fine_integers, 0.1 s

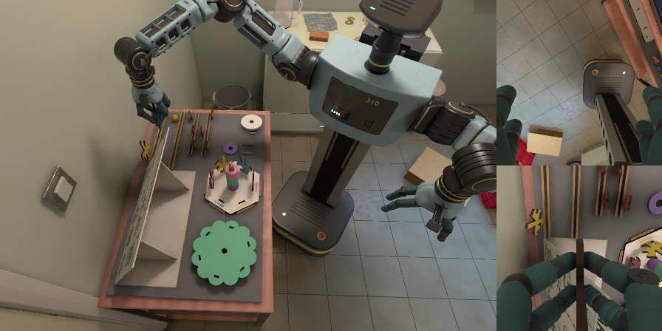R 448 -514 284, 0 -1 -100, -56 83 -1, 0, tips 18 -7 130, 19 8 130, -19 8 131, -19 -8 131. L 356 253 307, 0 0 -100, 0 -100 0, 112, tips 19 66 131, 19 -66 131, -19 -66 131, -19 66 131. Base. Camera 790 59 936, -45 -30 -84, -55 83 0
44790,-51372,28406,9233,-29969,184,0,1849,-711,12974,1857,821,13045,-1857,785,13087,-1857,-753,13094,35573,25268,30670,-31399,-2,41,11170,1856,6610,13104,1857,-6610,13103,-1857,-6609,13103,-1857,6614,13101,0,0,0

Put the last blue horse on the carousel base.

45244,-48218,34338,10799,-29229,169,23,1865,1495,11678,1857,-2576,10521,-1857,-2763,10392,-1857,2747,10494,35575,25264,30677,-31406,-2,17,11170,1856,6610,13104,1857,-6610,13103,-1857,-6609,13103,-1857,6614,13101,-5,-7,1
